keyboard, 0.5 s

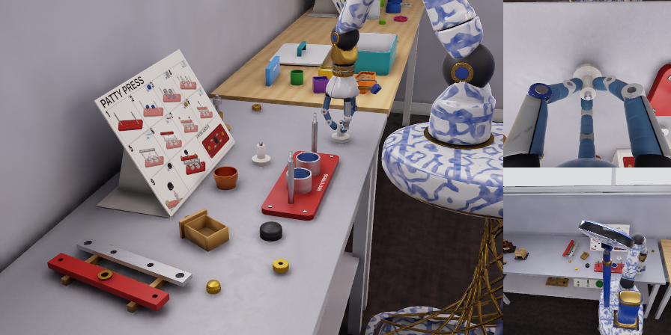R 233 623 1499, 0 100 -1, -75 -1 -66, 17, tips 0 -16 146, 15 9 146, -15 8 146. Base. Camera 669, -1 45 89, 100 3 0

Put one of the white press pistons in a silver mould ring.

> a6 r65 s66 x15 thumb 0 2 -1 index -2 -2 -1 middle 2 0 -1
